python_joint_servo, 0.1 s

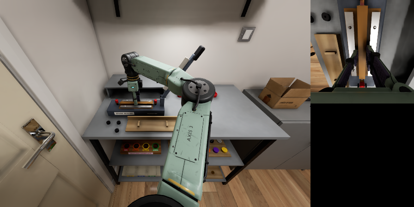R joints 28 108 -90 78 -72 94 -40, 801 124 85, 0 0 -100, 100 0 0, 21. Torso joints 617. Base. Head 0 38. Camera 242 1 509, 78 1 -62, 1 -100 0
arm.servo_j([0.490, 1.884, -1.570, 1.354, -1.264, 1.635, -0.699])
arm.gripper.move(0.021)
torso.move(0.617)
base.move(0.000, 0.000, 0.000)
head.move(0.008, 0.671)

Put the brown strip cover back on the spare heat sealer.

arm.servo_j([0.492, 1.885, -1.570, 1.358, -1.264, 1.635, -0.696])
arm.gripper.move(0.031)
